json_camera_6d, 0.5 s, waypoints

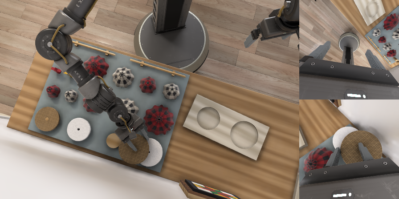R -39 179 1085, 40 68 61, -73 64 -24, 57. L 362 -187 813, 0 16 99, -97 23 -4, 110. Base. Camera 1182, 0 -16 -99
{"right": {"position": [-0.039, 0.179, 1.085], "rotation": [0.554, 0.348, -0.756, -0.730, 0.640, -0.240], "gripper": 0.057}, "left": {"position": [0.362, -0.187, 0.813], "rotation": [0.229, 0.962, -0.151, -0.973, 0.226, -0.036], "gripper": 0.110}, "base": [0.000, 0.000, 0.000]}

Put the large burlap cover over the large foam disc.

{"right": {"position": [0.022, 0.197, 1.098], "rotation": [0.555, 0.348, -0.755, -0.729, 0.640, -0.241], "gripper": 0.055}, "left": {"position": [0.362, -0.187, 0.813], "rotation": [0.229, 0.962, -0.151, -0.973, 0.226, -0.037], "gripper": 0.110}, "base": [0.000, 0.000, 0.000]}
